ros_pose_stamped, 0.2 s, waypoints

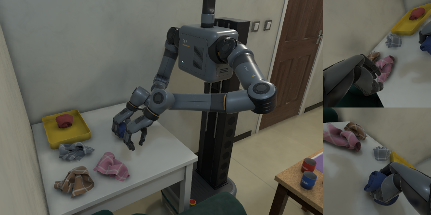R 518 -36 813, 1 1 -100, 99 -15 1, 18, tips 17 28 124, 25 62 125, 6 63 124, -14 57 121. L 546 196 910, 1 0 -100, -97 25 -1, 19, tips 17 -29 123, 25 -65 125, 6 -65 124, -14 -65 121. Base. Camera 859 927 1477, -45 -77 -46, -86 51 0
right_pose: {position: {x: 0.5181, y: -0.0358, z: 0.8132}, orientation: {x: 0.758, y: 0.652, z: 0.007, w: 0.002}}
right_gripper: {position: 0.0183}
right_thumb: {thumb_x: 0.0168, thumb_y: 0.0279, thumb_z: 0.1239}
right_index: {index_x: 0.0249, index_y: 0.0624, index_z: 0.1246}
right_middle: {middle_x: 0.0056, middle_y: 0.0631, middle_z: 0.1243}
right_ring: {ring_x: -0.0135, ring_y: 0.0574, ring_z: 0.1207}
left_pose: {position: {x: 0.5459, y: 0.1962, z: 0.9096}, orientation: {x: -0.610, y: 0.792, z: -0.002, w: 0.004}}
left_gripper: {position: 0.0192}
left_thumb: {thumb_x: 0.0167, thumb_y: -0.0288, thumb_z: 0.1235}
left_index: {index_x: 0.0251, index_y: -0.0646, index_z: 0.1245}
left_middle: {middle_x: 0.0056, middle_y: -0.0645, middle_z: 0.1244}
left_ring: {ring_x: -0.0142, ring_y: -0.0647, ring_z: 0.1211}
base: {forward: 0.0000, left: 0.0000, turn_left: 0.000}

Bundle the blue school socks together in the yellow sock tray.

right_pose: {position: {x: 0.5185, y: -0.0359, z: 0.8319}, orientation: {x: 0.758, y: 0.652, z: 0.006, w: 0.002}}
right_gripper: {position: 0.0160}
right_thumb: {thumb_x: 0.0170, thumb_y: 0.0294, thumb_z: 0.1237}
right_index: {index_x: 0.0249, index_y: 0.0615, index_z: 0.1244}
right_middle: {middle_x: 0.0056, middle_y: 0.0624, middle_z: 0.1234}
right_ring: {ring_x: -0.0137, ring_y: 0.0574, ring_z: 0.1205}
left_gripper: {position: 0.0190}
left_thumb: {thumb_x: 0.0166, thumb_y: -0.0289, thumb_z: 0.1234}
left_index: {index_x: 0.0252, index_y: -0.0644, index_z: 0.1245}
left_middle: {middle_x: 0.0056, middle_y: -0.0644, middle_z: 0.1244}
left_ring: {ring_x: -0.0144, ring_y: -0.0645, ring_z: 0.1214}
